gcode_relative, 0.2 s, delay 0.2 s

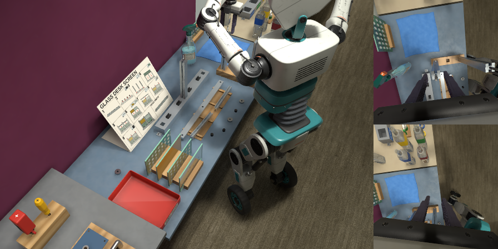R 440 -290 1118, 0 0 -100, -97 -25 0, 39. L 512 17 1040, 0 0 -100, -86 -51 0, 52. Base. Camera -737 989 2108, 56 -31 -77, -50 -87 -1

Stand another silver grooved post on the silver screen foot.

T2 G91 G1 X0.0 Y0.0 Z-8.5
